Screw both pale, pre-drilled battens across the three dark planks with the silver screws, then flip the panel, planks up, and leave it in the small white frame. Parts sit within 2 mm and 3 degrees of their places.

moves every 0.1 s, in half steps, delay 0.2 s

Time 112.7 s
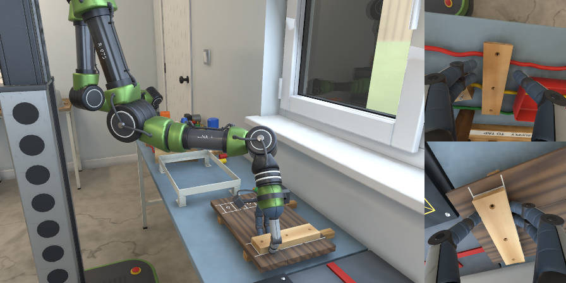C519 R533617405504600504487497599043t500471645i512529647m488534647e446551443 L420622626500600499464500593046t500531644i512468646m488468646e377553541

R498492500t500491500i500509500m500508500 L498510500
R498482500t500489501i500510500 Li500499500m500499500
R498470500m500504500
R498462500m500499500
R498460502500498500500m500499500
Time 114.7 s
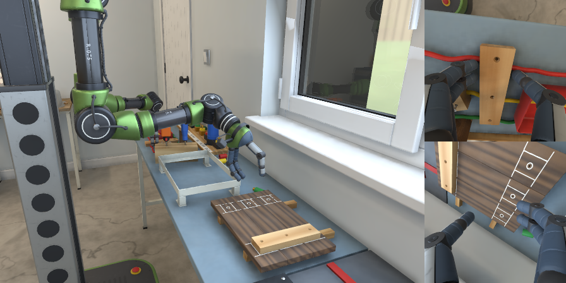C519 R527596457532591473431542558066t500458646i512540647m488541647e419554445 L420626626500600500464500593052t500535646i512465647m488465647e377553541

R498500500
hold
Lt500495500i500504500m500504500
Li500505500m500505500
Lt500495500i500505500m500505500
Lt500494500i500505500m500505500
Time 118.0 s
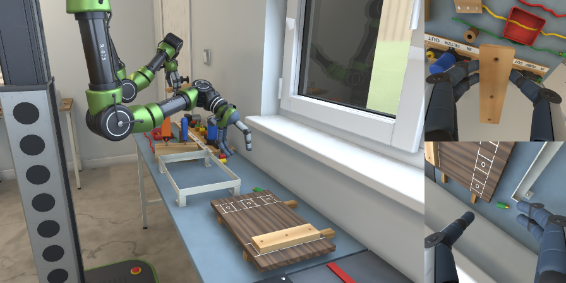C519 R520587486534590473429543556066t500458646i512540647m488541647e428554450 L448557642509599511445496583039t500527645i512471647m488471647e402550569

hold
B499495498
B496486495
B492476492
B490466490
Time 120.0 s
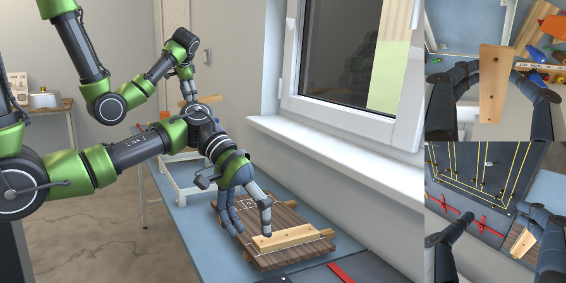C519 R516588369528590467441543569066t500458646i512540647m488541647e419554353 L476557535511599509462496593039t500527645i512471647m488471647e417550474

hold
hold
hold
hold
hold
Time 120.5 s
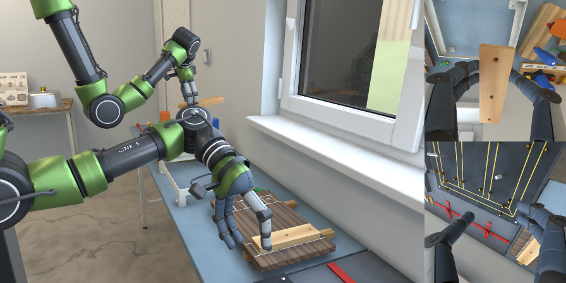C519 R515587365528590467442543569066t500458646i512540647m488541647e418554349 L477557531511599509463496593039t500527645i512471647m488471647e417550470

hold
Rt500505500i500495500m500495500 L509512481
L523532469498500500500
Rt500505500i500495500m500495500 L534558444496502497500
Rt500505500i500495500m500495500 L537574423494502497500
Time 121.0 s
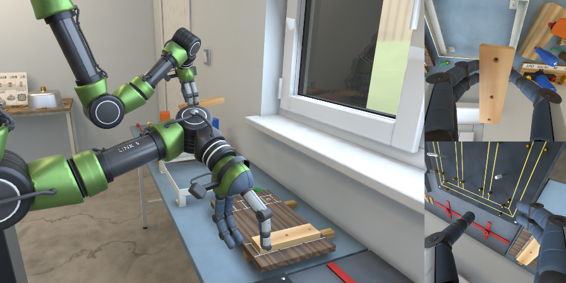C519 R515587365528590467442543569059t500462646i512538647m488538647e418554349 L479560529511599508463497593039t500527645i512471647m488471647e417550469

Rt500505500i500495500m500495500 L541580395495504495500
Rt500505500i500495500m500495500 L546574377497506495500
Rt500505500i500495500m500495500 L553562366499508496500
Rt500506500i500495500m500495500 L560552363498508498500
Rt500506500i500495500m500495500 L568544364496508499500
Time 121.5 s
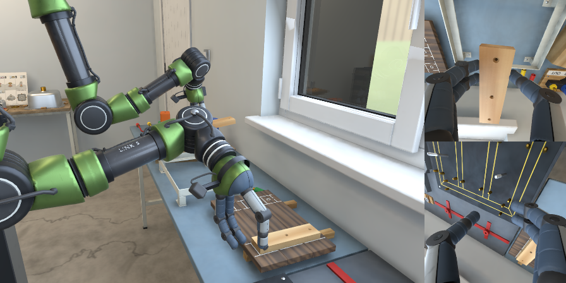C519 R515587365528590467442543569046t500468646i512531647m488532647e418554349 L489577506514599505466500594039t500527645i512471647m488471647e411552461

Rt500506500i500495500m500495500 L570542367496508501500
Rt500506500i500495500m500495500 L568548374495506503500
Rt500506500i500495500m500495500 L561556385495504507500
Rt500506500i500495500m500495500 L550566408495500507500
Rt500506500i500495500m500495500 L534576430495494509500
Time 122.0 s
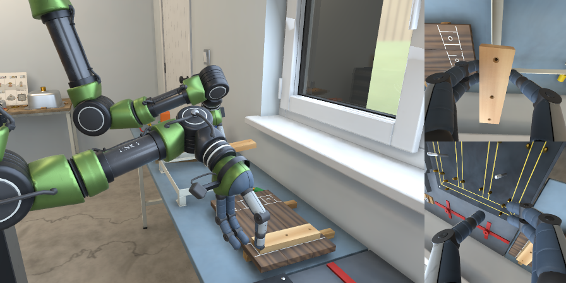C519 R515588365528590467442543569030t500477646i512524647m488525647e418554349 L505588477511599503471501596039t500527645i512471647m488471647e419551456

Rt500506500i500495500m500495500 L515590450495490509500
Rt500506500i500495500m500495500 L501596462494488511500
Rt500506500i500495500m500495500 L490582470497490508500
Rt500506500i500495500m500495500 L487558476497494506500
Rt500506500i500495500m500495500 L490530482500496502500
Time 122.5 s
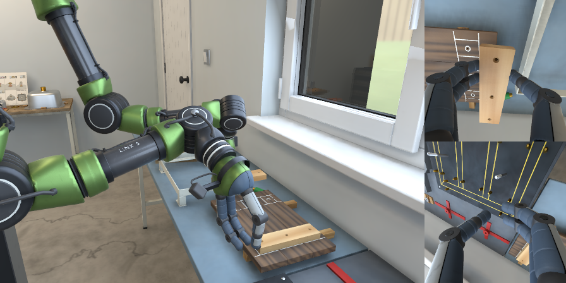C519 R515588365528590467442543569016t500485646i512517647m488518647e418554349 L509607465504600500466501594039t500527645i512471647m488471647e426549454

Rt500506500i500495500m500495500
Rt500505500i500495500m500495500
Ri500495500m500495500 Lt500484496i500515496m500516496
Ri500494500m500495500
Ri500494500m500494500
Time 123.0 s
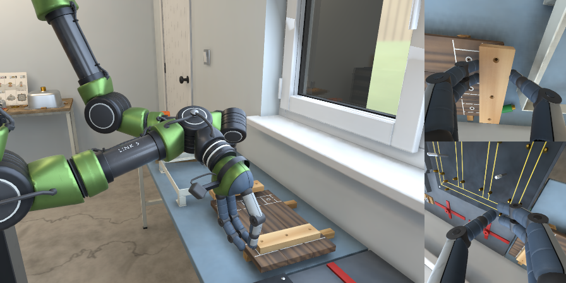C519 R515588365528590467442543569000t500494646i512510647m488511647e418554349 L507612462502600500463501593039t500528645i512471647m488471647e427548453

Rt500501499i500499499m500499499
R498498502t500505497i500497498m500496498
Rt500509496i500494497m500494497 L500498502
Rt500516491i500488494m500488494
Rt500509496i500492497m500493497
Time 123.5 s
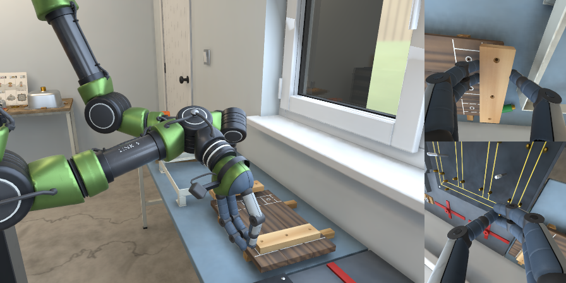C519 R515587365528590467442543569000t500496645i512506646m488506646e418554349 L507612462502600500463501593039t500528645i512472646m488471647e427548453

Rt500501500i500498500m500499500
Rt500499500i500499500m500500501
hold
L505498491
Rm500499499 L518502476
L530506462500502498500
R498500500t500502500 L537510453
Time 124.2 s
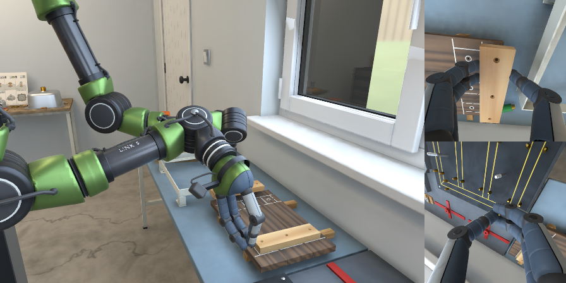C519 R515587365528590467442543569000t500496644i512505646m488506646e418554349 L508612462502600500463501593039t500528645i512472646m488471647e429548452

L535510454
L525510467500500498500
L512510484
L503508494
L498508498
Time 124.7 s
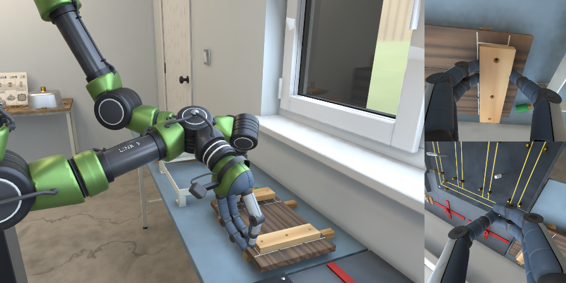C519 R515588365528590467442543569000t500497645i512505646m488506646e418554349 L516615453503600500464501593039t500528645i512472646m488471647e436544449

L498506500
L498504500
L498504500
hold
hold
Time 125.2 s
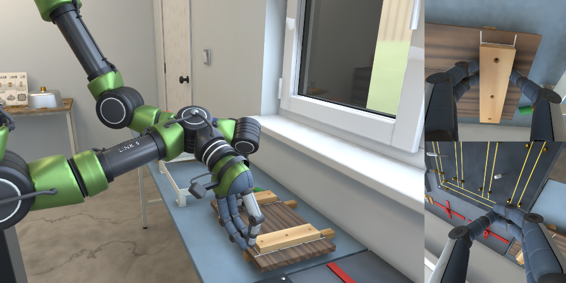C519 R515588365528590467442543569000t500497645i512505646m488506646e418554349 L516617452503600500464501593039t500528645i512472646m488471647e437544449

hold
Lt500487497i500511498m500512497
L500496502t500496499i500504499m500504499
Lt500501500i500499500m500499500
L498492500t500502500i500498500m500498500
L498482500t500503500i500497500m500497500
L498468500t500504500i500496500m500496500
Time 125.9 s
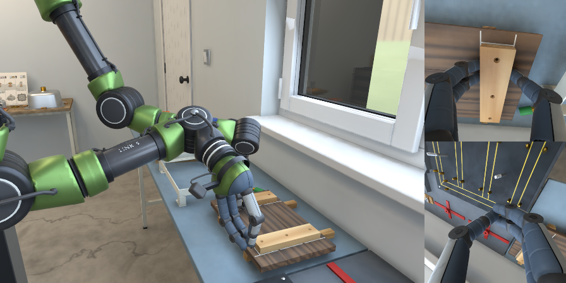C519 R515588365528590467442543569000t500497645i512505646m488506646e418554349 L516617453503600500464501593043t500530646i512470646m488470647e437544449

L498460502t500511500i500490500m500490500
R499500504 L495458505t500509500i500492500m500492500
R509504520503496492500 L488462525498504498500i500494500
R520512543508492485500 L483466548498508498500
R529522579517486478500 L470466581499510496500
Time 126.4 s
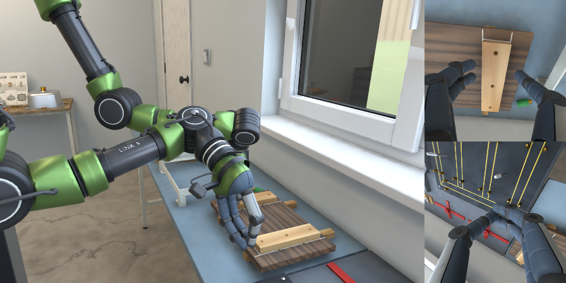C519 R516588365528590467442543569000t500497645i512505646m488506646e418554349 L516610453504600500464501593061t500540646i512462647m488462647e435545449

R531528609526480475500 L459464605499512494500
R529536634532474474500 L446456622499514494500
R526542643534470473500 L437448626501514494500
R528546645536468471500 L432438626503512496500
R532546646537468469500 L428434621504510499500
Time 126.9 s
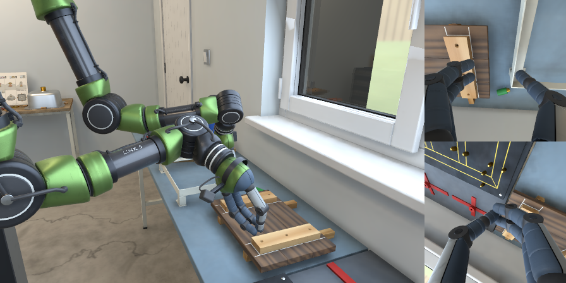C519 R523594388547587487440542568000t500497645i512505646m488506646e420554351 L508601474507600498473504596063t500541646i512460646m488461647e424549456

R534542644537470467500 L429428615504506501500
R532540640535472469500 L427426613504504503500
R523536620530476476500 L428424611
R515534595525480483500 L427424613501502504500
R506534559518486490500 L427424613499502506500
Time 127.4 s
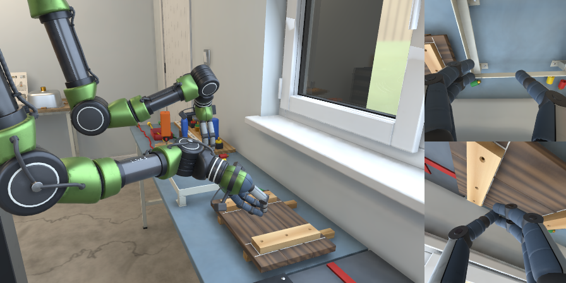C519 R531605424566571524434540564000t500497645i512505646m488506646e426552359 L490584504508600499479503598063t500541646i512460646m488461647e411552461

R502534529 L429426615497502506500
R501522510 L431432617497502506500
L430438621497502506500
L428446625
L425454627501502504500
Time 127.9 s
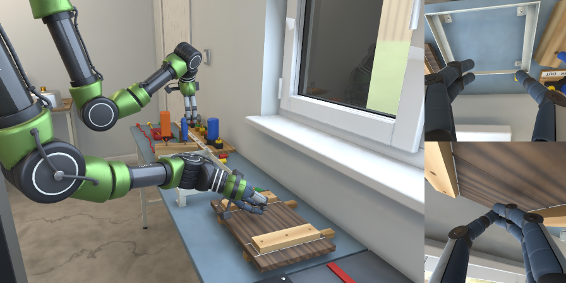C519 R532611432567566533432538563000t500497645i512505646m488506646e429551363 L474568531504600496481505598063t500541646i512460646m488461647e414551470

R498498498500500498500 L420466624503504505500
L416474621503506505500
L416486609506504503500
L422496594508504503500
L438508566
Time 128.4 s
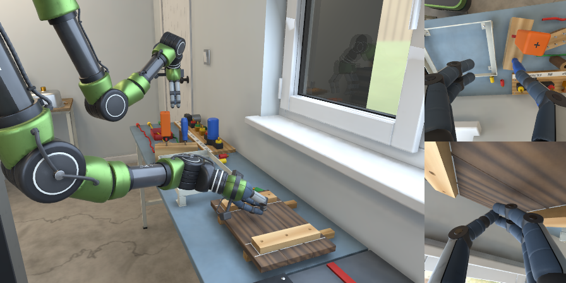C519 R532611432568566533432538563000t500497645i512505646m488506646e429551363 L456561560501600496484504599063t500541646i512460646m488461647e415547483

L456518542506502501500
L477526521
L489530507
L498520500502500500500
hold
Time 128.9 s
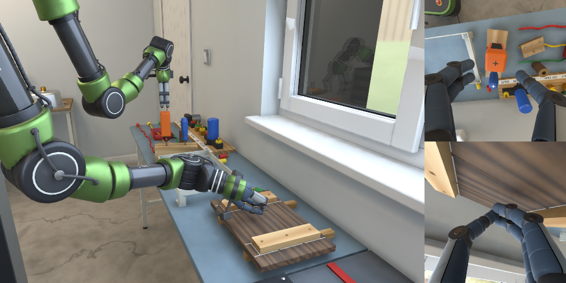C519 R532611432568566533432538563000t500497645i512505646m488506646e429551363 L447564570500600499485501599063t500541646i512460646m488461647e412547486

hold
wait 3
L499498496
R499498496 L499498494
hold
hold
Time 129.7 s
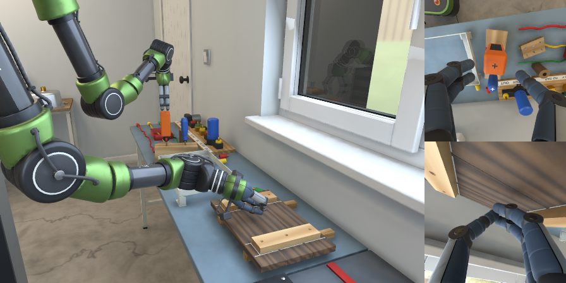C519 R532611432568566533432538563000t500497645i512505646m488506646e429551363 L447567570500600500485500599063t500541646i512460646m488461647e412548485

hold
L496516497t500497500i500503500m500503500
L496538497t500495500m500504500
L496562497t500497500m500503500
L496576497t500494499i500505499m500505499
L496584497t500501500i500501500m500500499
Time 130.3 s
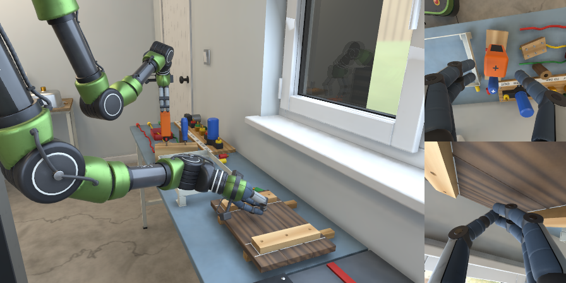C519 R532611432568566533432538563000t500497645i512505646m488506646e429551363 L447571570500600500485500599058t500538646i512462647m488463647e410549482

L498584498t500501500m500499500
L498574498
L498562498
L498548498
L498536498
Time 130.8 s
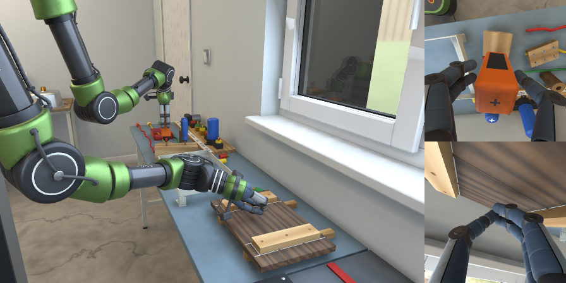C519 R532611432568566533432538563000t500497645i512505646m488506646e429551363 L447589570500600499485501599056t500537645i512464646m488464646e408550478

L498522498
hold
hold
hold
Lt500496500i500504500m500504500
